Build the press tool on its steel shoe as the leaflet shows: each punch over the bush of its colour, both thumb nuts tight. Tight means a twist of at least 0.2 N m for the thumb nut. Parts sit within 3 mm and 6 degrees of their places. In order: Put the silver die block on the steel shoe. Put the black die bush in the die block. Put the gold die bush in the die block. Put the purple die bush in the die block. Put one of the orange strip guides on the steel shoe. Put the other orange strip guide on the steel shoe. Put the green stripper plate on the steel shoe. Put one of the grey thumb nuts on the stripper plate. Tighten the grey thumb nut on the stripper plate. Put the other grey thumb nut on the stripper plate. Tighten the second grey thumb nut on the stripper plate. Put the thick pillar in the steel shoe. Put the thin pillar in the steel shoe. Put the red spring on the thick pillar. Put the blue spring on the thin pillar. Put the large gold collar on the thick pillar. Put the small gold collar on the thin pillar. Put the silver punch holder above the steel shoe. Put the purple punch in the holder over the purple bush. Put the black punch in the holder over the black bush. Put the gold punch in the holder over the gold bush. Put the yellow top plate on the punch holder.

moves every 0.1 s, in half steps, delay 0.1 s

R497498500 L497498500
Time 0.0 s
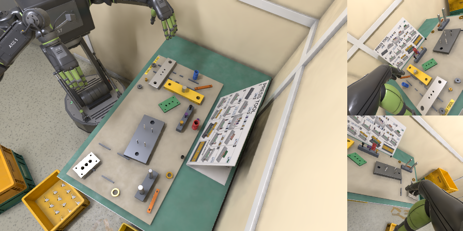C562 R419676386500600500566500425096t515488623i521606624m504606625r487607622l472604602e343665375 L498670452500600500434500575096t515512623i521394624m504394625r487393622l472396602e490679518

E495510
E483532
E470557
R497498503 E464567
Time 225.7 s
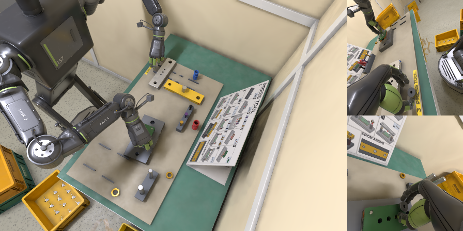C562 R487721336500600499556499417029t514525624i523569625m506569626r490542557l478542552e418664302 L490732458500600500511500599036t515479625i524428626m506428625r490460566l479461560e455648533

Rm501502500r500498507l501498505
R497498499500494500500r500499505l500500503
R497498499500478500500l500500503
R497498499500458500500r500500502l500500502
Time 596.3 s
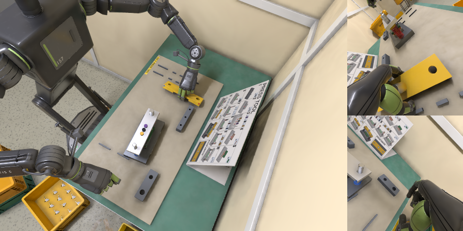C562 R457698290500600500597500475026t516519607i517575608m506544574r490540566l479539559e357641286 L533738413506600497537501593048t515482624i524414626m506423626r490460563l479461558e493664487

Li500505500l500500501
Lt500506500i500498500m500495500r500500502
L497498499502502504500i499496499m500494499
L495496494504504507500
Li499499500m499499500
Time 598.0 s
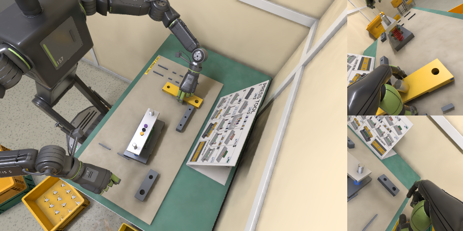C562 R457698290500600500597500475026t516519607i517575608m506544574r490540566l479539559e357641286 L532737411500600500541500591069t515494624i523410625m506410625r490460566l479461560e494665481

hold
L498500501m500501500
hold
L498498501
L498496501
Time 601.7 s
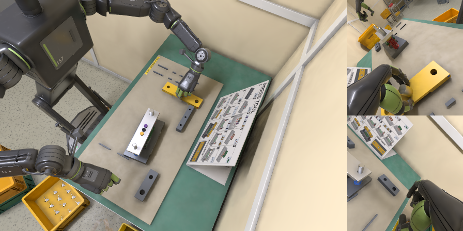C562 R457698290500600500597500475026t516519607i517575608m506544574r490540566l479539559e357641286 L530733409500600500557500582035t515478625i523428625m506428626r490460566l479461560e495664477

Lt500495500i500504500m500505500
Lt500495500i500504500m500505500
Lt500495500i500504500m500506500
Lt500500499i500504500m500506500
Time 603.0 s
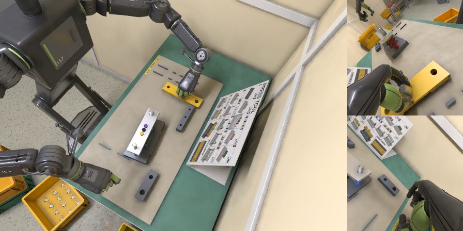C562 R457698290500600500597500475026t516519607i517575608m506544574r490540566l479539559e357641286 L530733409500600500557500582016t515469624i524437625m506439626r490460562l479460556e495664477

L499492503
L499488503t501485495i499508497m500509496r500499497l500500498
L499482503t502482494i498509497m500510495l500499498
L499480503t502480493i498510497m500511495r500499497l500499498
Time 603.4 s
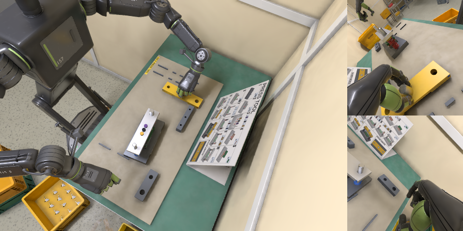C562 R457698290500600500597500475026t516519607i517575608m506544574r490540566l479539559e357641286 L530732410499600500557500582016t515469624i524438625m506439626r490459559l479460554e495663477

L497480504t502479493
L496478502r499499499l500499499
L498478501r499499499e503486496
L498482501
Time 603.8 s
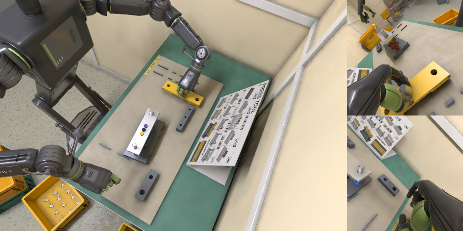C562 R457698290500600500597500475026t516519607i517575608m506544574r490540566l479539559e357641286 L530729410500600500557500582015t515469624i524438625m506439626r490458557l478459551e495662478

L498486501
hold
hold
hold
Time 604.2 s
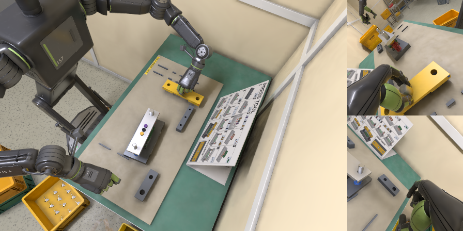C562 R457698290500600500597500475026t516519607i517575608m506544574r490540566l479539559e357641286 L530727410500600500557500582015t515469624i524438625m506439626r490458556l478458551e496660478

L498488501
L498482501500496500500
L498474501500492500500
L496472502500492500500
L496474502499490498500
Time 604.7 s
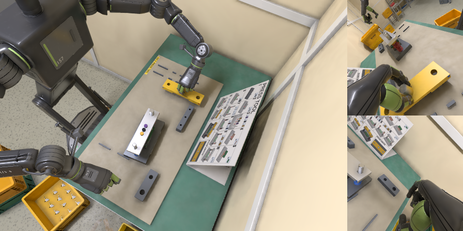C562 R457698290500600500597500475026t516519607i517575608m506544574r490540566l479539559e357641286 L531725410499600500555500584015t515469624i524438625m506439626r490458556l478458551e496659480

L496478502500486500500
L496480502500484500500
L496480502500486500500
L497482499500486500500
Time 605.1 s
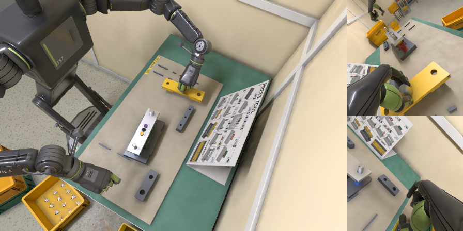C562 R457698290500600500597500475026t516519607i517575608m506544574r490540566l479539559e357641286 L530721410500600500546500589015t515469624i524438625m506439626r490458556l478458551e495657484

L496482497500486500500
L496482500500486500500
L493484499500484500500
L491486500500484500500e497488513
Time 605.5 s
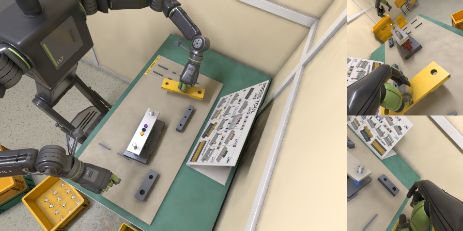C562 R457698290500600500597500475026t516519607i517575608m506544574r490540566l479539559e357641286 L530718409500600500537500593015t515469624i524438625m506439626r490458556l478458551e494656487

L491484500497486499500e497486513
L493482499497486499500
L493484499500486500500
L493486499500486500500
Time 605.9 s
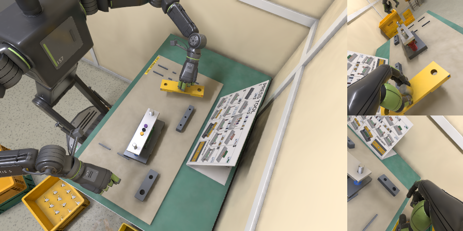C562 R457698290500600500597500475026t516519607i517575608m506544574r490540566l479539559e357641286 L528716409500600500526500597015t515469624i524438625m506439626r490458556l478458551e493653490

L495484498500484500500
L495484498500484500500t500479492i498511496r500499500
L495484498500486500500
L493484499500486500500
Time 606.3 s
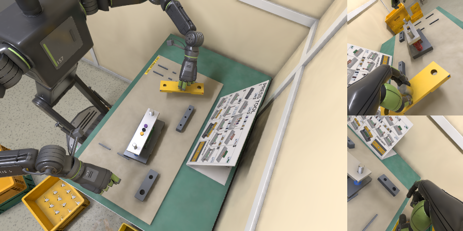C562 R457698290500600500597500475026t516519607i517575608m506544574r490540566l479539559e357641286 L528714408500600500514500599015t515469624i524438625m506439626r490458556l478458551e492651493

L493482499500486500500
L495484498500484500500
L494486496500484500500
L494484496499486498500
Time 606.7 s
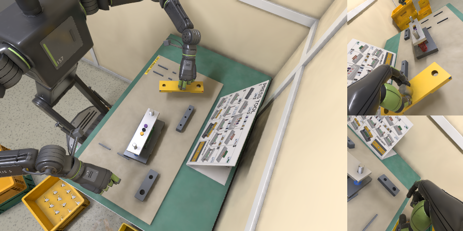C562 R457698290500600500597500475026t516519607i517575608m506544574r490540566l479539559e357641286 L527711408500600500503500600015t514469624i524438625m506439626r490457556l478458551e491650495

L495484498499486498500
L495484498500486500500t502480493
L493484499500486500500
L495484498500484500500e499484503
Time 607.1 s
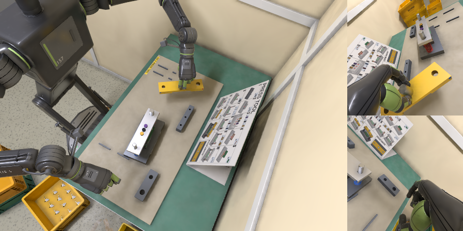C562 R457698290500600500597500475026t516519607i517575608m506544574r490540566l479539559e357641286 L526709407500600500492500600015t514469624i524438625m506439626r490457556l478458551e491648496

L492486497500484500500e500484500
L493484495500486500500e500486500
L494486496500486500500e500490500
L494486496500486500500e500490500
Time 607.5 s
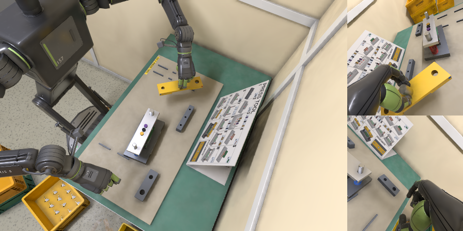C562 R457698290500600500597500475026t516519607i517575608m506544574r490540566l479539559e357641286 L525707406500600500480500598015t514469624i524438625m506439626r490457556l478458551e490645497

L494486496500486500500e501490497
L496486497499488498500
L496490500500492500500
L496492502500496500500
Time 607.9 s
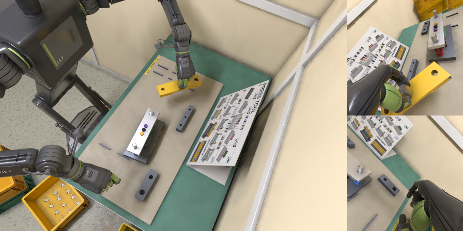C562 R457698290500600500597500475026t516519607i517575608m506544574r490540566l479539559e357641286 L524705405500600500470500595015t514469624i524438625m506439626r490457556l478458551e490643498

hold
hold
L496488500500496500500
L494480496500492500500
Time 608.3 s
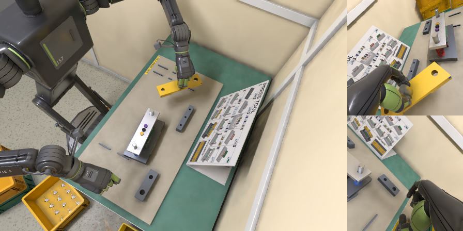C562 R457698290500600500597500475026t516519607i517575608m506544574r490540566l479539559e357641286 L524705405500600500468500595015t514469624i524438625m506439626r490457556l478458551e490643498

L492474493500490500500
L489470492500486500500
L488468490500484500500
L488470490500486500500t503479493
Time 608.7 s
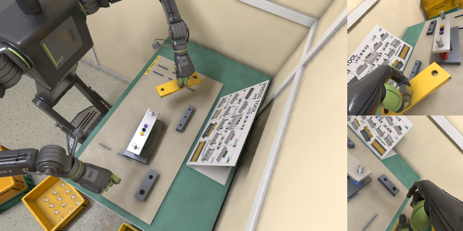C562 R457698290500600500597500475026t516519607i517575608m506544574r490540566l479539559e357641286 L523701404500600500461500592015t514469624i524438625m506439626r490457556l478458551e490640497

L488472488500486500500
L488472486500484500500
L486474485500484500500
L486478485500486500500
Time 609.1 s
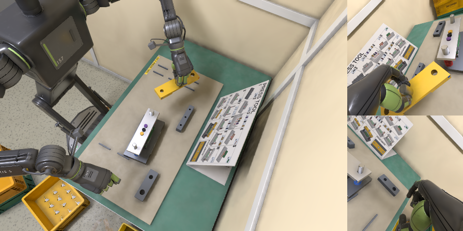C562 R457698290500600500597500475026t516519607i517575608m506544574r490540566l479539559e357641286 L520696401500600500450500587015t515469624i524438625m506439626r490457556l478458551e491638496

L486482485500486500500e506484481
L487486487500486500500e506484481
L486486485499486498500e505488479
L484488481499488498500e508492476
